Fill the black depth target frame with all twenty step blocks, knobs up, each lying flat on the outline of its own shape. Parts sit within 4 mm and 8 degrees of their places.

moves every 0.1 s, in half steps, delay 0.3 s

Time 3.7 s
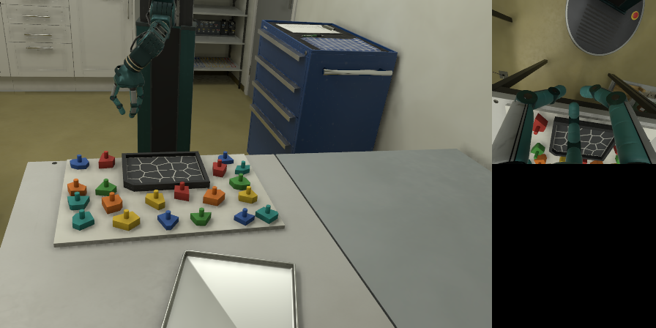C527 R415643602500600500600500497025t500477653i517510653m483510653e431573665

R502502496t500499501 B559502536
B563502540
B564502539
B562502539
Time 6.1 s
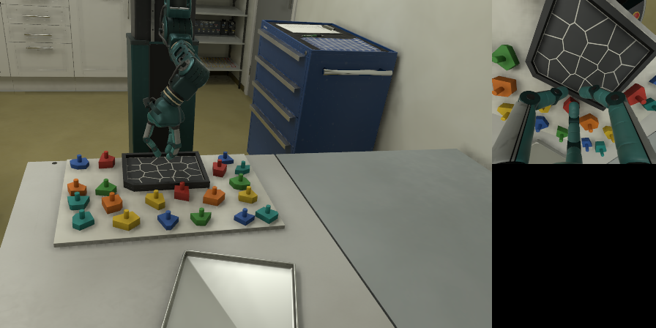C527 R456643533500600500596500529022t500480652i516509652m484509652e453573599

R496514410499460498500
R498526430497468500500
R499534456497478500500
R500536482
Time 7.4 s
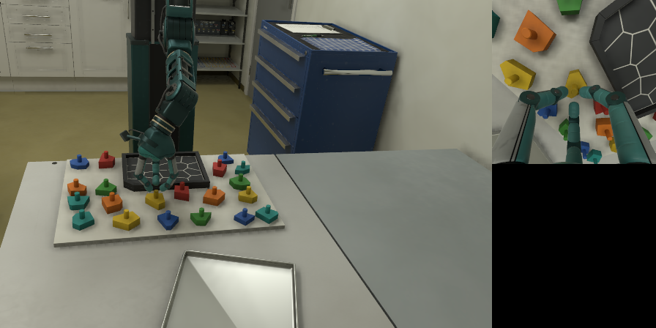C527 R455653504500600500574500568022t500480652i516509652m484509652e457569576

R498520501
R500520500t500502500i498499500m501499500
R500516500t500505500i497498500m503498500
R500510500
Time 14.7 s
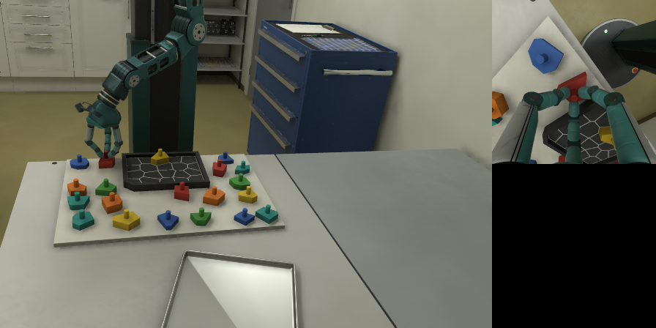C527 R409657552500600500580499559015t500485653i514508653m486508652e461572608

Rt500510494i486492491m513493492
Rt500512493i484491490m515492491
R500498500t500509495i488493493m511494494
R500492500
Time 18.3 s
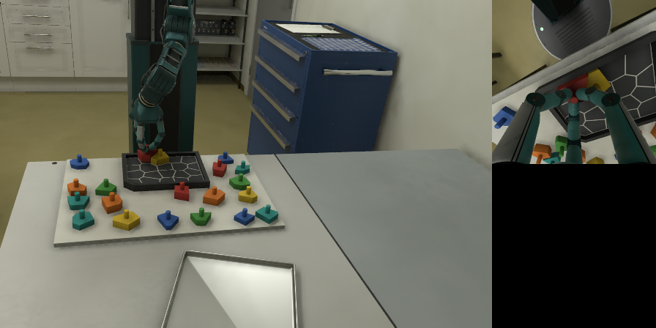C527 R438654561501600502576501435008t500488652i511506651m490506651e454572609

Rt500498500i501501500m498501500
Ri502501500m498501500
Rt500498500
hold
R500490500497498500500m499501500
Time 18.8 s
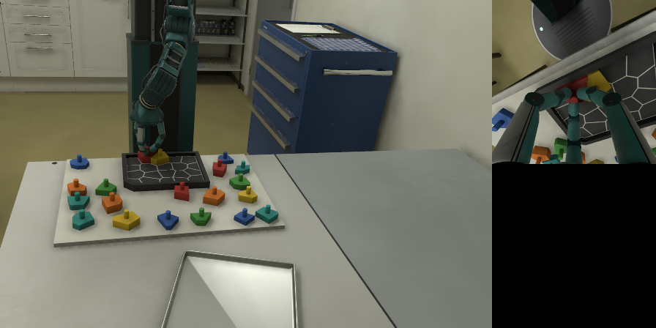C527 R438656561501600502576501435013t500485652i513507652m488507652e454572609

R497480500496500501500t500497500i502501500m497502500
R490468498497504503500i503501500
R479462494498508501500
R453472485500518500500m499501501
R426490477500528500500
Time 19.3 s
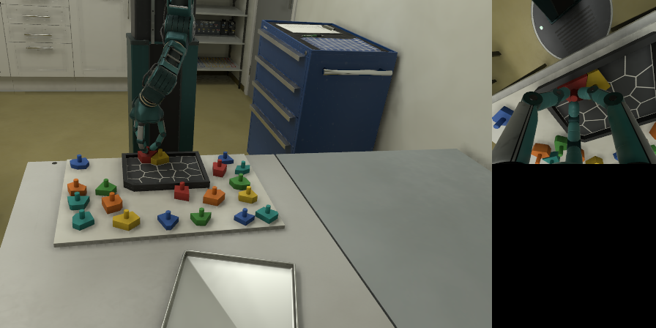C527 R438653561501600500576500435017t500483652i514508652m486508652e454572611

R401498469500538500500
R388500466500544500500
R382500465501544502500
R383500467501544502500
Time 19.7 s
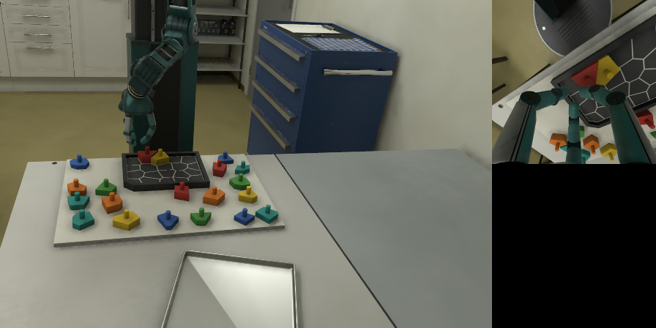C527 R428648558500600499567499425022t500481652i516510652m483510652e455572607

R397504470501540502500
R417510475501532502500
R449520484501520502500
R474528491501510502500
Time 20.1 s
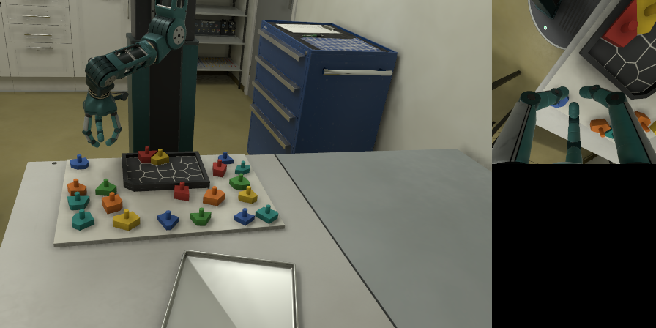C527 R403648551501600499539499408022t500481652i517510652m483510653e445571587

R492524497
R499514498
R501508502498500501500
R500502500
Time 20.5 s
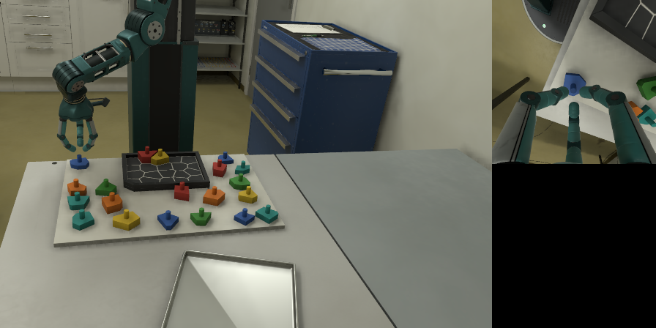C527 R390652547501600500522500403022t500481652i517510652m483510653e433567575

hold
hold
R500508500
R501518502
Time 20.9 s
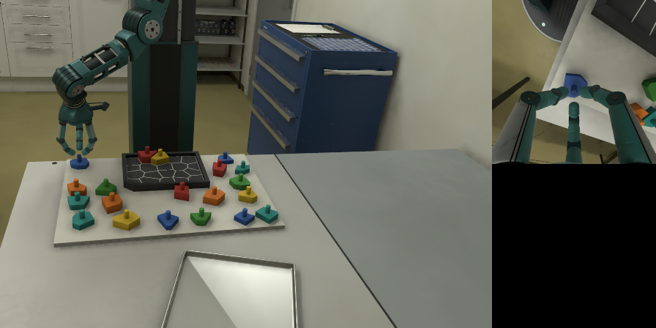C527 R390654547500600500522500402022t500481652i517510652m483510653e432566574

R500520500
R499520498t500502501i498499501m503498500
R500516500t500504501i497498501m505497500
R500508500t500505500i496498500
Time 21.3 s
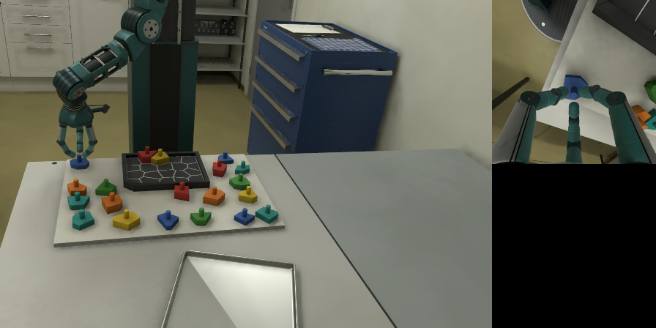C527 R390657547500600500522500402022t500481652i517510652m483510653e431566573

R500504500t500506500i495497500m505497500
Rt500502499i497498499m502499499
Rt500507497i492495496m508495496
Rt500511494i486492491m515492491
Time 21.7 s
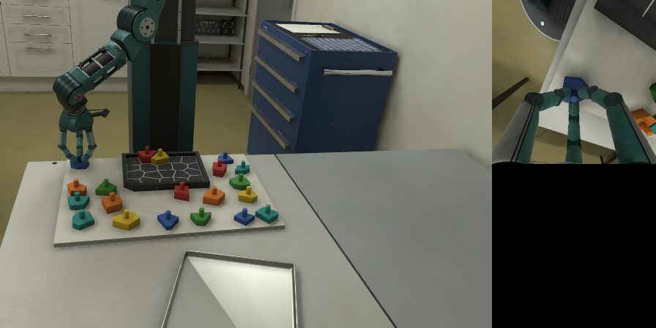C527 R390660547500600500522499402013t500485653i514508653m488507653e429564571

Rt500515492i482489488m519489488
R500498500m518490488
R501492502
R506480500500498500500
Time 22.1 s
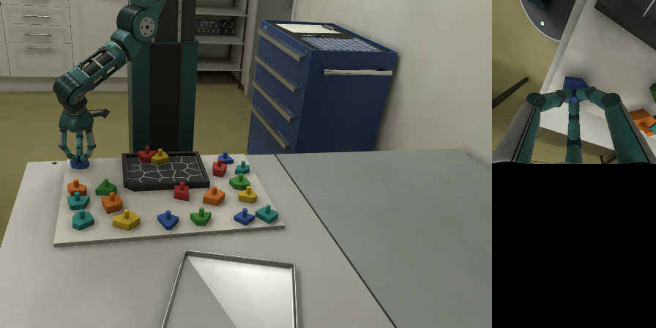C527 R390660547500600500522499402008t500488652i511506652m490506652e429564571

R520460501500490500500
R538442504500480500500
R566438509500466500500
R590444512500454500500
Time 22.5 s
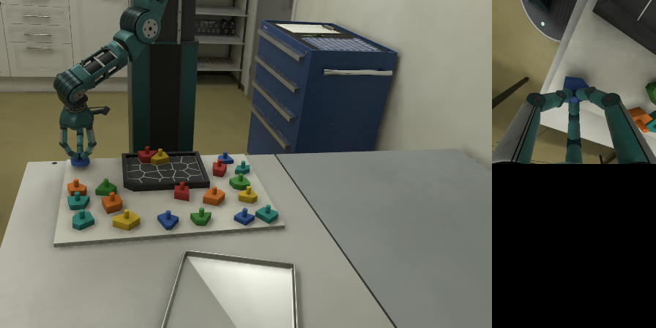C527 R391657547500600500524499403007t500488652i511506652m490506652e431565573

R607464516500446500500
R614484515500442500500
R615496513500442500500
R615500513500440497500
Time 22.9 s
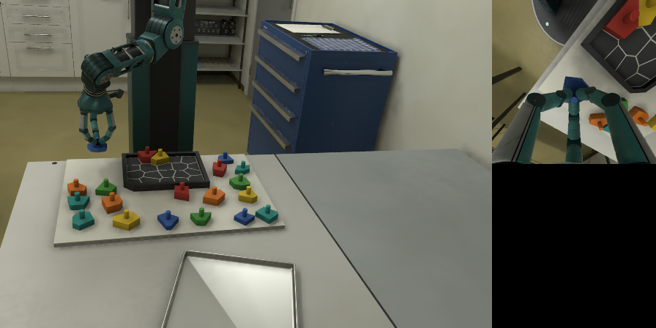C527 R404645548500600500545500411007t500488652i511506652m490506652e446571587

R615502513500440497500
R615502513499440498500
R614502512500442497500
R608506512500446497500
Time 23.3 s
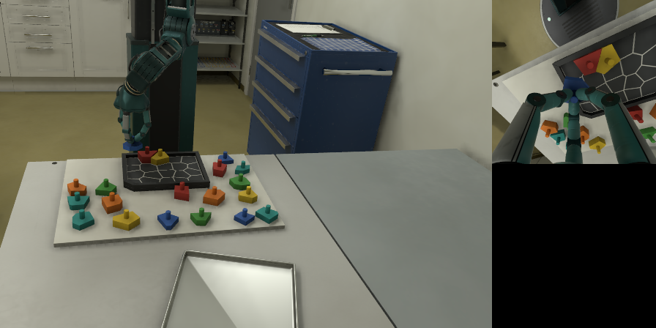C527 R432643552499600500582501443007t500488652i511506652m490506652e454572604

R593516509500452497500
R572528509500462497500
R545538506500478497500
R523540502500490497500
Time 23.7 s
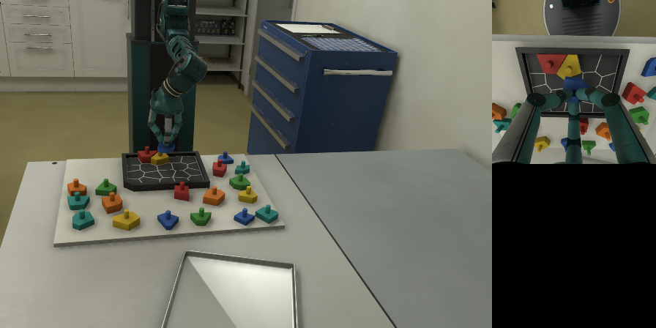C527 R455644555499600500598501481007t500488652i511506652m490506652e449572611

R509530498500496497500
R503516500
R500506500
R500502500
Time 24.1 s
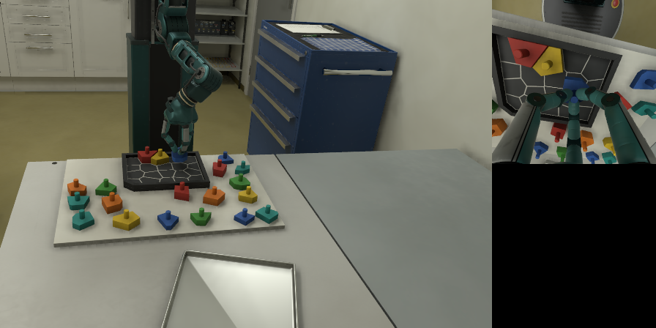C527 R464652556500600500600500496007t500488652i511506652m490506652e448572607

hold
hold
R500506500500498503500
R502510499500496503500
R502512499500496503500
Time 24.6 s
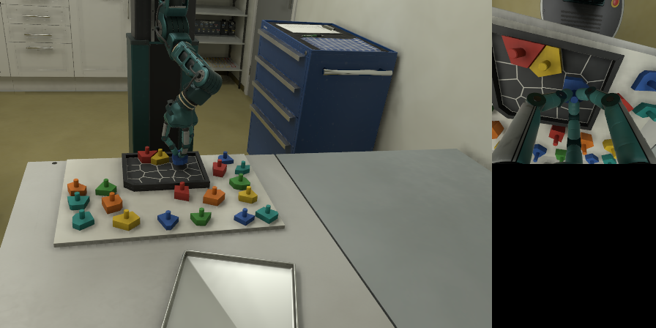C527 R464653555500600500600500496007t500488652i511506652m490506652e448572607

R500512500
R500514500
R500516500t500510494i487492492m513492492
R500512500t500504499i496497498m504497498
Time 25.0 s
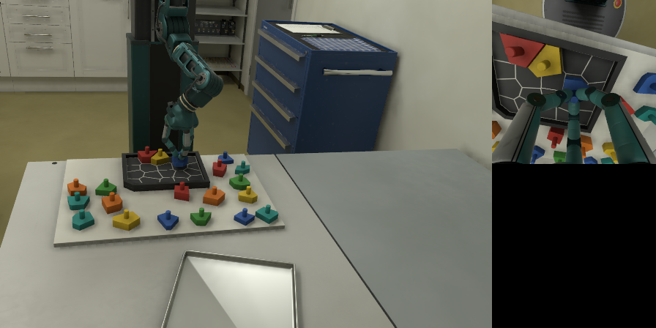C527 R464655555498600500600502498007t500488652i511506652m490506652e449572606

R500506500t500499500i501500500m499500500
Rt500499500i501501500m499501500
Rt500498500i501501500m499501500
Rt500498500i502501500m498501500
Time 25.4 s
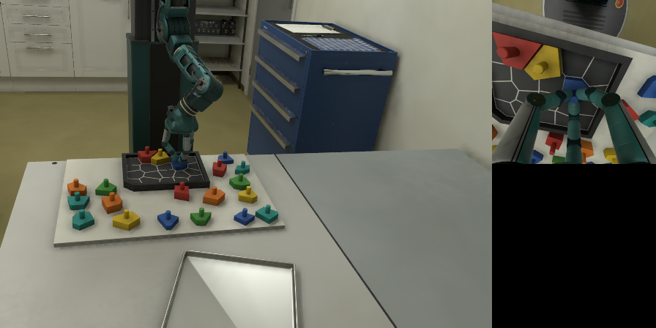C527 R464658555498600500600502499008t500488652i511506652m490506652e449572605

Rt500497500i502501500
hold
R500490500500500497500m498501500
R501480502499498496500t500498500i502501500m497502500
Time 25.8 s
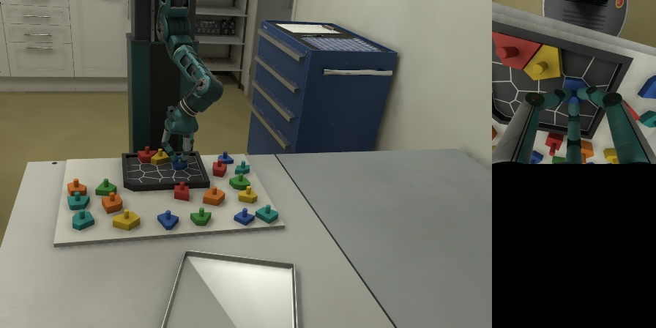C527 R464658555498600500600502499012t500486652i513508652m488507652e449572604

R507468502500494497500t500498500m497502500
R521460503500486500500t500498500
R549472505500466500500
R576490508500448500500i501501500
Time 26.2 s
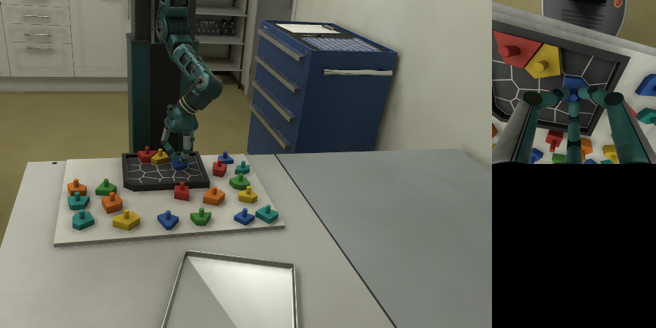C527 R464656555500600500600500499017t500483652i515508652m486508652e448572606

R601498510500432500500
R617500512502420499500
R622500512502416499500
R620500512502418499500
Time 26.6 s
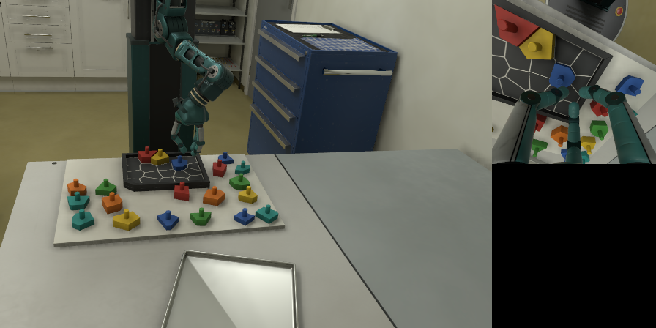C527 R474650557500600499597500523021t500481652i516509652m484509652e447572605

R604502510502428499500
R584504509502442499500
R553510506500464497500
R527516503500482497500
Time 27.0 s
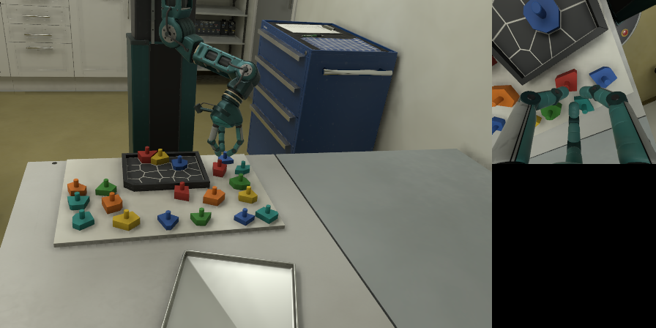C527 R500650559499600500566501575022t500481652i517510652m484509652e455573598

R510514499500492497500
R502510499
R499506498500500500500
hold
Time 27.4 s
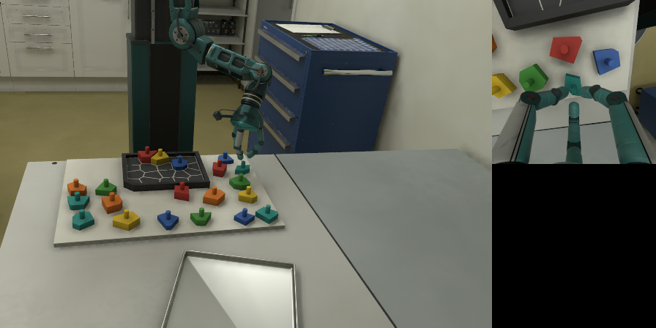C527 R513652561500600500541500591022t500481652i517510652m484509652e461572596

R500500500
hold
hold
R500508500
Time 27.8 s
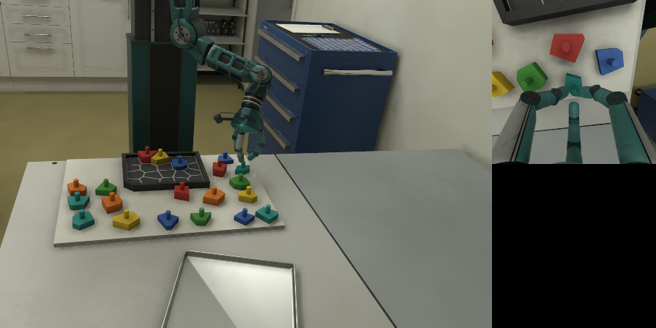C527 R513654561500600500539500592022t500481652i517510652m484509652e462572596

R500516500
R501520502
R503520500t500502500i499499500m502499500
R502516499t500504500i497498500m504498500
R499510498t500504500
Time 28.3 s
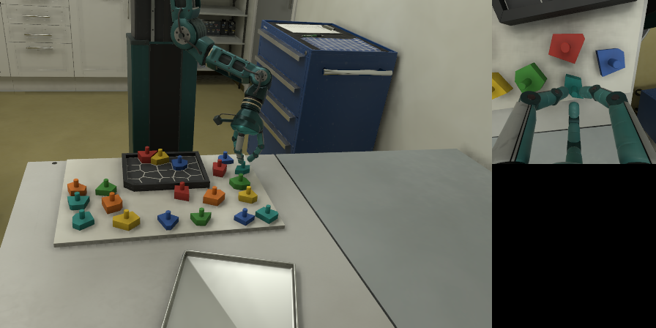C527 R513656561500600500539500592022t500481652i517510652m484509652e462572596

Rt500504500i497498500m504498500
Rt500504500i496498500m504498500
Rt500504500
Ri496498500m501500500
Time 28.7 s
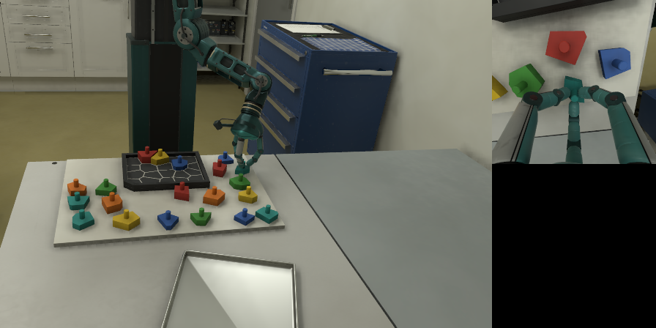C527 R514659561500600500539500592016t500484652i515508652m486508652e464572595

Rt500504498i494497497m507496496
Rt500510494i487493492m514492491
R500492500t500511493i485492490m516491490
R500480500t500509495i489494493m512493493
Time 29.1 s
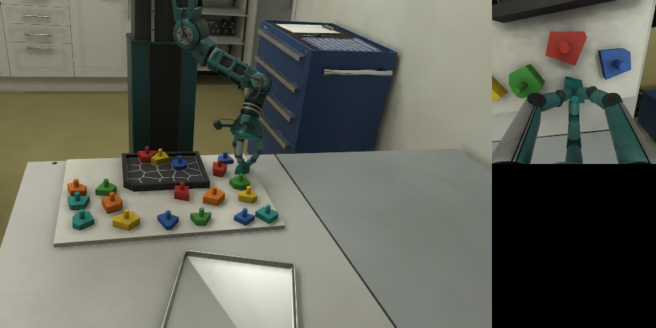C527 R513659561500600500539500592010t500488653i512507653m488507653e464572595

R492458497500504500500i489494493m512493493
R479442492500510500500
R457444482500520500500t500509495i488493493m513492492
R434458470500532500500t500511495i486492492m515491491
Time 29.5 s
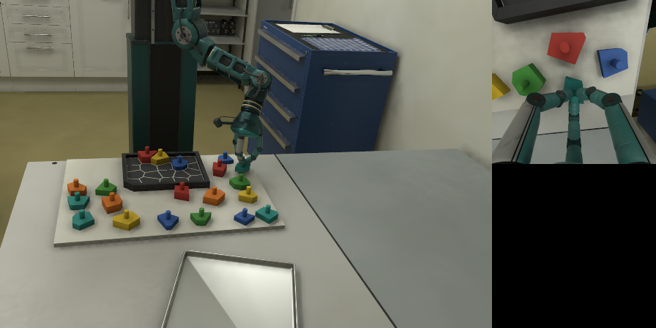C527 R513656561500600500540500592008t500489651i511506652m490506652e463572595

R412478460500542500500t500512493i484491490m517490489
R398494453500548500500t500513493i483490489
R394500452498550501500
R393500453500552503500
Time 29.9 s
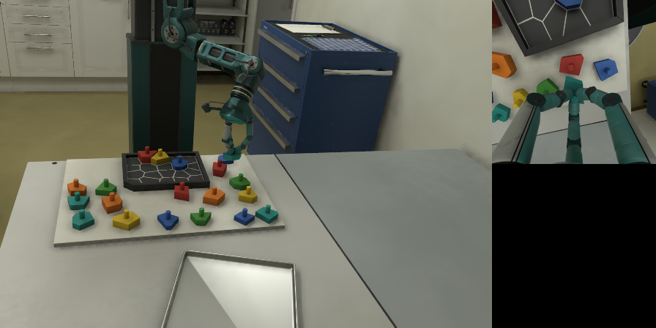C527 R502645555501600500556500583007t500489651i511506651m490506652e455573598

R391500452500552503500
R391502452498552501500
R393502450498550501500
R393500450500550503500
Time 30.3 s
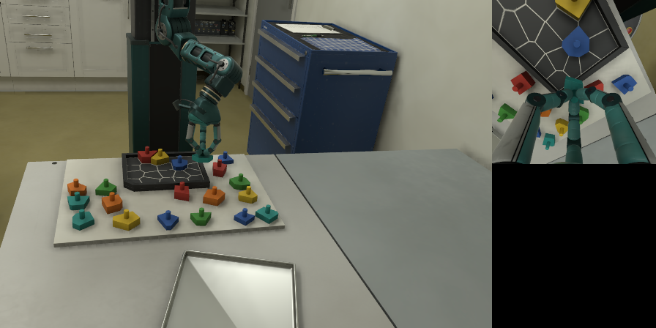C527 R479645545501600501583499556007t500489651i511506651m490506652e450572602

R393500450500552503500
R397500452498550504500
R412506460498540504500
R433516469500532503500
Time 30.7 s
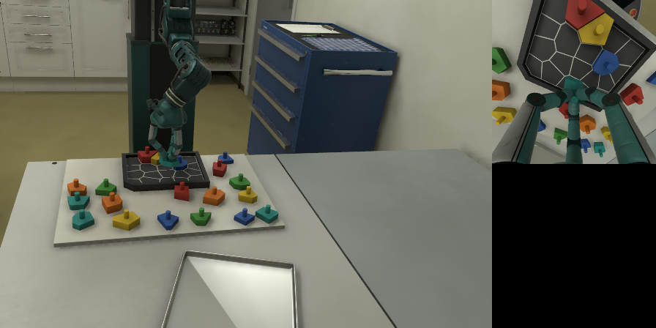C527 R455645535501600501598498520007t500489651i511506651m490506652e453573600

R457526479500520503500
R479530489498510501500
R493524495
R499514498
